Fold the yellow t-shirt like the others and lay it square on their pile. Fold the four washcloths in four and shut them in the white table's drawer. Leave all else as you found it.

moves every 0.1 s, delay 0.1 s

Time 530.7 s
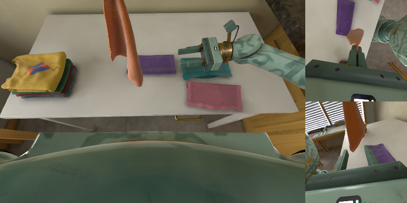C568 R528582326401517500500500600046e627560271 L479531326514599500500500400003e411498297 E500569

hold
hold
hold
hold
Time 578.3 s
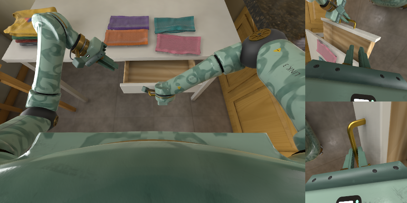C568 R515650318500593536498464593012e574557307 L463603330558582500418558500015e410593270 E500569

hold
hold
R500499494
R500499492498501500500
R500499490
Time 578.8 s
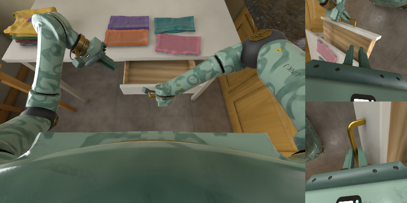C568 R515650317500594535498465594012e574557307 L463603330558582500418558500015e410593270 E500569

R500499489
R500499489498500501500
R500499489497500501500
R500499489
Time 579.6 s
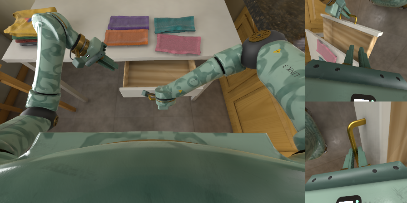C568 R516650312500595532498468595012e574557307 L463603330558582500418558500015e410593270 E500569

R500499490
R500499490497500500500
R500499489
R500499489
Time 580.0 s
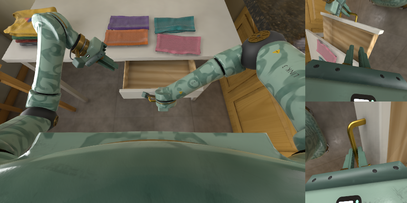C568 R516650309500595530498470595012e574557307 L463603330557582500418557500015e410593270 E500569

R500499489498501501500
R500499489
R500499489498501501500
R500499490
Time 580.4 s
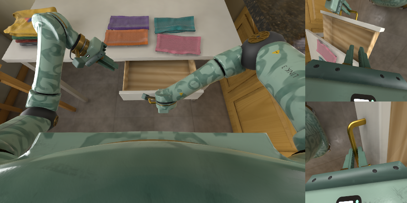C568 R516650307500596530498470595012e574558307 L463603330558582500418558500015e410593270 E500569

R500499490497501500500
R500499489
R500499489
R500499489498501501500
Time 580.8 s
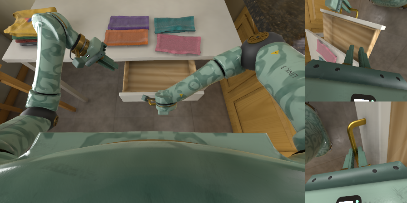C568 R516650304500596528498472596012e573558307 L463603330558582500418558500015e410593270 E500569

R500499489
R500499489498501501500
R500499489497501501500
R500499489
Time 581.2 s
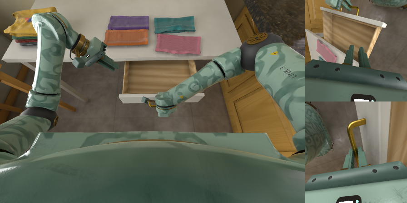C568 R516650302500596527499473596012e574559307 L463603330558582500418558500015e410593270 E500569

R500499489
R500499489498501501500
R499499489
R499499489498501501500
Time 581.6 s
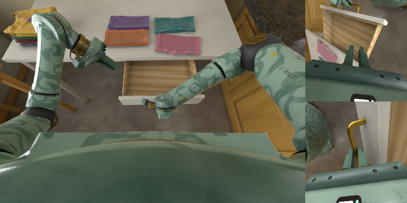C568 R516650299500597525499475597012e573559306 L463603330558582500418558500015e410593270 E500569

R499499489
R499499489497501501500
R499499489
R499499490
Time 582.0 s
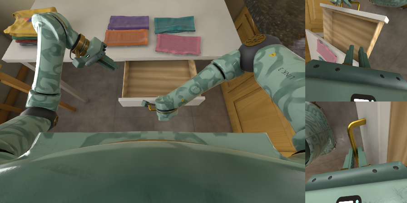C568 R516650297500597524499476597012e573560306 L463603330557582500418557500015e410593270 E500569

R499499489498500501500
R499499489
R499499489498501501500
R499499490498501501500
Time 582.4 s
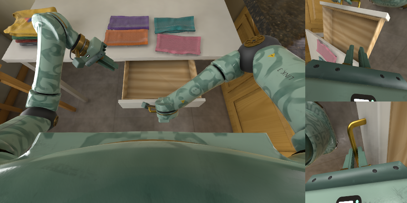C568 R516650294500597523498477597012e573560306 L463603330557582500418557500015e410593270 E500569

R499498490
R499498489498501500500
R499498489
R499498489498501501500
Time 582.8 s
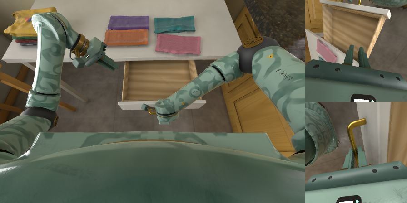C568 R516650291500598521499479598012e572561306 L463603330557582500418557500015e410593270 E500569

R499498490498501501500
R499498490498501501500
R499498489498501501500
R499498489498501501500
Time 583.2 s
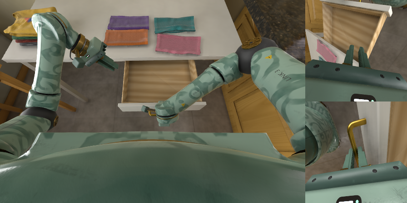C568 R516650289500598520499480598012e572561306 L463603330557582500418557500015e410593270 E500569

R499498489497500501500
R499498489
R499498489498501501500
R499498490
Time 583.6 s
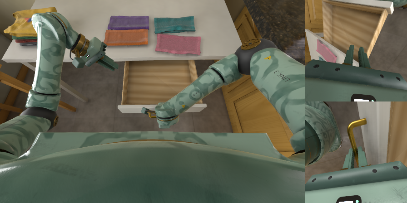C568 R516650286500598518498482598012e572562305 L463603330557582500418557500015e410593270 E500569

R499498490498501501500
R499498490
R499498491
hold
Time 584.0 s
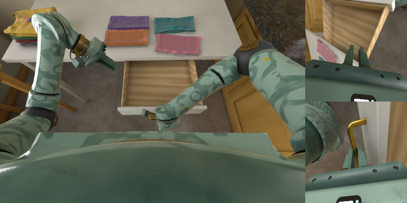C568 R516650284500598517498483598012e572563305 L463603330557582500418557500015e410593270 E500569

hold
R500499499500500500500
hold
hold
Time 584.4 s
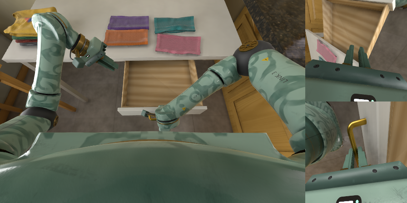C568 R516650284500598517498483598012e572563305 L463603330557582500418557500015e410593270 E500569

hold
hold
R500500500
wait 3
R500500500500500500520
hold
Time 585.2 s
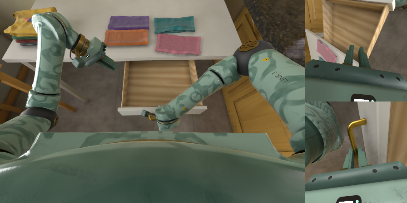C568 R516650284500598517498483598014e572563306 L463603330557582500418558500015e410593270 E500569

hold
R500499499
hold
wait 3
R500494497498501500500 L500499502498496501540
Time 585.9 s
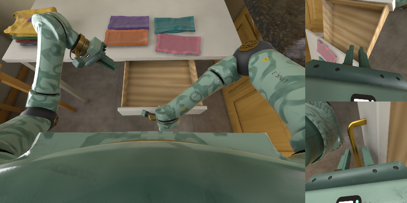C568 R516650284500598517498483598032e572563305 L463603330558582500418558500015e410593270 E500569

R500487495496501501500 L500499504495492502540
R500481496495501501500 L501499506492489503540
R501478497495500500500 L501500508490486503521
R502476499495499500500 L501499509490484504500
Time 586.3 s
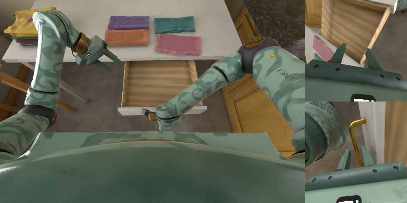C568 R516644282499599512500488599032e574558307 L463602332555584500417554485067e408591273 E500569

R502475499495499500500 L500499509490484504500
R502473499495498500500 L500499508490483504500e500493510
R503472500495497499500 L501499508491483504500
R504474501496496499500 L501499508491483504500
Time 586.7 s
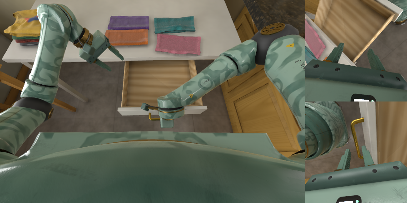C568 R517633282499600504497495600032e578550308 L463602336550587500422545457068e408587278 E500569

R504477502497495500500 L501499508491483503500
R504481504499492500500 L501499508492483503500
R505483505500490500500 L500499509493483504500
R505485508501489500500 L500499509493483503500
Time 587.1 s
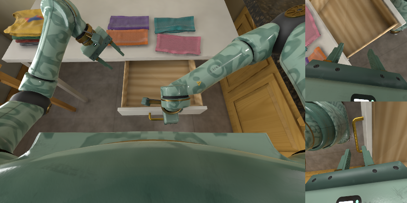C568 R519624283499600501487498599032e582542309 L464602339545589501434534433068e407584281 E500569

R506486510501489500500 L501499509493482503500e503495507
R506487511501489500500 L501499508494482504500e504495507
R507487513501489500500 L501499508494482504500e503494507
R507488515501489500500 L500499508493482503500e502493508
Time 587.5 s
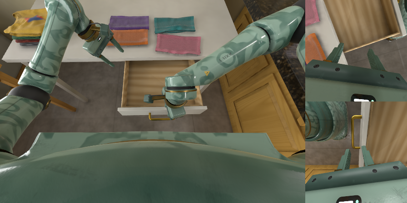C568 R521618288498600503471497596032e585535309 L464602343540592503453523415068e409581285 E500569

R507488516501489500500 L500499508493482503500
R507489517501488500500 L501499509493482503500
R507490518501489500500 L501499508494483503500
R508491519501489500500 L501499508494482503500
